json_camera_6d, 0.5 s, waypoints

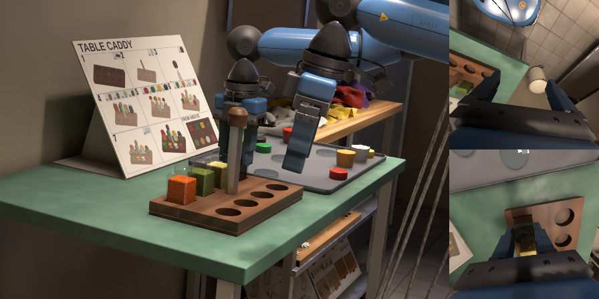R 23 14 1496, -8 97 23, 88 17 -44, 41. L 107 8 1092, -25 94 25, -20 20 -96, 94. Base. Camera 422, 8 -97 -23
{"right": {"position": [0.023, 0.014, 1.496], "rotation": [0.465, -0.168, 0.869, 0.882, 0.174, -0.439], "gripper": 0.041}, "left": {"position": [0.107, 0.008, 1.092], "rotation": [0.947, 0.289, -0.139, -0.202, 0.204, -0.958], "gripper": 0.094}, "base": [0.000, 0.000, 0.000]}

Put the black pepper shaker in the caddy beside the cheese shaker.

{"right": {"position": [0.022, 0.020, 1.497], "rotation": [0.465, -0.168, 0.869, 0.882, 0.175, -0.438], "gripper": 0.056}, "left": {"position": [0.107, 0.008, 1.091], "rotation": [0.947, 0.289, -0.139, -0.202, 0.204, -0.958], "gripper": 0.094}, "base": [0.000, 0.000, 0.000]}
